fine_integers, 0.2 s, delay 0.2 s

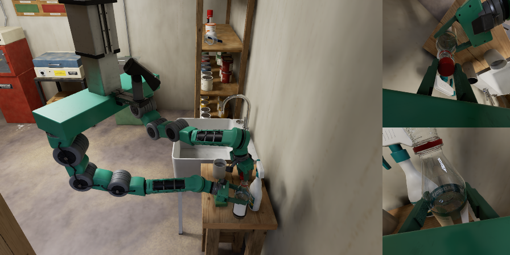R 681 155 135, 92 34 -17, 35 -94 0, 73. L 661 144 264, 14 20 -97, -84 54 -1, 33. Base. Camera 866 -702 1059, -42 73 -53, 86 50 1
68063,15462,13533,-22133,-4000,-18566,7308,66091,14430,26390,-13982,25626,1650,3326,0,0,0

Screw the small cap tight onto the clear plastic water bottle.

68061,15450,13551,-22129,-4006,-18572,5799,66124,14426,26368,-13981,25657,1770,1952,9,-1,-3
